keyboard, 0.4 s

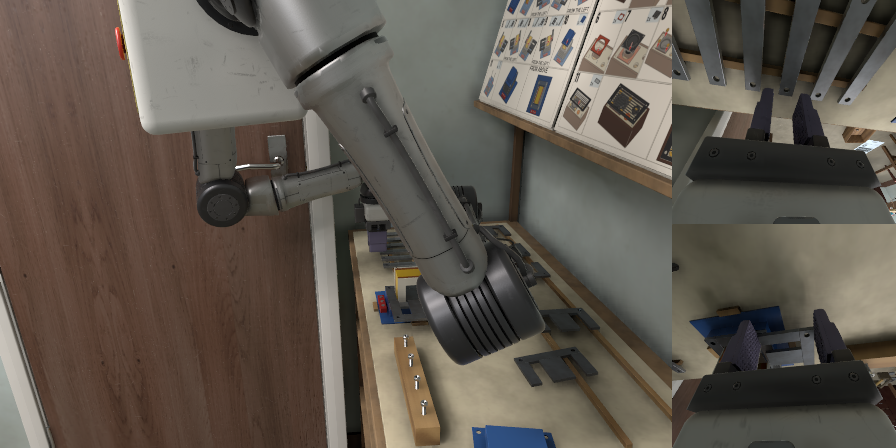R 171 443 783, 0 100 1, 2 1 -100, 63. L 69 447 1075, 0 100 1, 3 1 -100, 26. Base. Camera 489, -2 34 94, 100 5 0

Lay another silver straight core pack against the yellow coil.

R> w8 x10
